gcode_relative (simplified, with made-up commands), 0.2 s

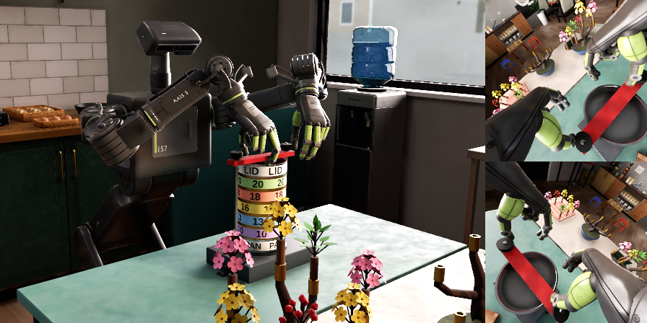R 533 -52 301, -19 13 -97, 93 33 -14, 55, tips 21 11 124, 23 81 125, 6 82 125, -10 40 66, -22 39 60. L 539 86 300, -19 -12 -97, -94 31 14, 53, tips 10 -13 124, 24 -81 125, 6 -81 125, -10 -41 66, -22 -39 60. Base. Camera 1530 -947 587, -74 63 -22, 65 76 1

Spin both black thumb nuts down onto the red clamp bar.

T1 G91 G1 X4.8 Y-13.7 Z-1.0 A0.0 B0.0 C0.0 S50.3
T1 M100 (thumb) -1.5 2.1 0.1
T2 G91 G1 X-5.1 Y-13.8 Z-0.9 A0.0 B0.0 C0.0 S49.9
T2 M100 (thumb) 1.8 -0.7 -0.7
